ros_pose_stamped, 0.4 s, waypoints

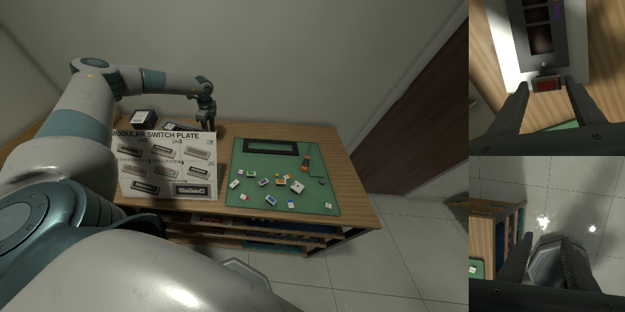R 405 -497 241, 0 0 -100, -94 -35 0, 44. L 640 447 82, 0 0 -100, 99 13 0, 58. Base. Head 27 50. Camera 123 35 667, 57 29 -77, 45 -89 0
right_pose: {position: {x: 0.4049, y: -0.4969, z: 0.2408}, orientation: {x: -0.821, y: 0.571, z: 0.000, w: 0.003}}
right_gripper: {position: 0.0445}
left_pose: {position: {x: 0.6402, y: 0.4469, z: 0.0819}, orientation: {x: -0.661, y: -0.750, z: -0.001, w: 0.001}}
left_gripper: {position: 0.0575}
base: {forward: 0.0000, left: 0.0000, turn_left: 0.000}
head: {pan: 0.471, tilt: 0.871}

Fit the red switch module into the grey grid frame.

right_pose: {position: {x: 0.4046, y: -0.4974, z: 0.2407}, orientation: {x: -0.821, y: 0.571, z: 0.000, w: 0.003}}
left_pose: {position: {x: 0.6395, y: 0.4454, z: 0.0770}, orientation: {x: -0.661, y: -0.750, z: 0.001, w: 0.000}}
base: {forward: 0.0000, left: 0.0001, turn_left: 0.000}
